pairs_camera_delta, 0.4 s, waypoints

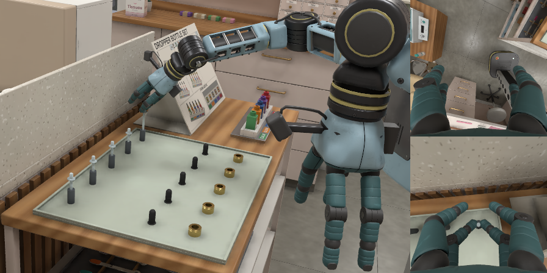R -180 -96 1462, -67 56 49, 37 -31 87, 34, tips 19 -25 131, 19 25 131, -19 10 132, -19 -10 132. L 143 98 592, -10 92 37, -6 -38 92, 112, tips 19 66 131, 19 -66 131, -19 -66 131, -19 66 131. Base. Camera 1459, 10 -92 -38

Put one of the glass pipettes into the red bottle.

R: position x=+79 y=-44 z=-3 rotation rx=-0.3 ry=+2.3 rz=+0.9 grip=+1 thumb thumb_x=+0 thumb_y=+0 thumb_z=+0 index index_x=+0 index_y=+0 index_z=+0 middle middle_x=+0 middle_y=-9 middle_z=-3 ring ring_x=+0 ring_y=+10 ring_z=-4 | L: position x=+0 y=+0 z=+0 | base forward=+0 left=+0 turn_left=+0.0
